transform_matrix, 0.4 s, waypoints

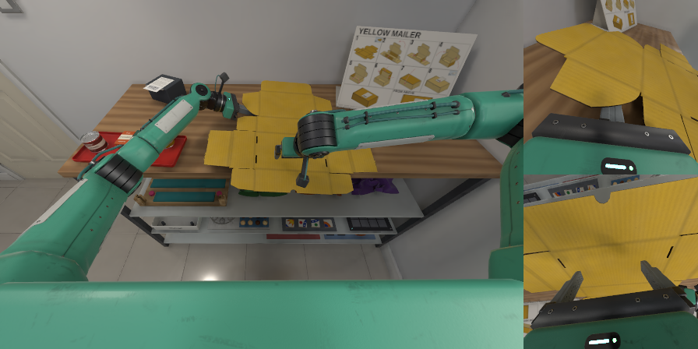R 537 -110 925, 53 1 -85, -1 100 1, 110. L 795 32 906, 19 -88 -43, -98 -21 0, 0. Base. Head 0 52. Camera 131 -1 1353, 61 0 -79, -1 -100 0
right matrix: -0.847 -0.009 0.531 0.537 -0.002 1.000 0.013 -0.110 -0.531 0.009 -0.847 0.925; gripper: 0.110
left matrix: 0.088 -0.977 0.193 0.795 -0.422 -0.212 -0.882 0.032 0.902 -0.004 -0.431 0.906; gripper: 0.000
base: 0.000 0.000 0.000
head: -0.006 0.908

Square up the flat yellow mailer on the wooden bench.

right matrix: -0.720 -0.010 0.694 0.584 -0.003 1.000 0.011 -0.116 -0.694 0.006 -0.720 0.904
left matrix: 0.086 -0.977 0.193 0.796 -0.421 -0.212 -0.882 0.032 0.903 -0.005 -0.430 0.907
base: 0.000 0.000 0.001
head: -0.007 0.907
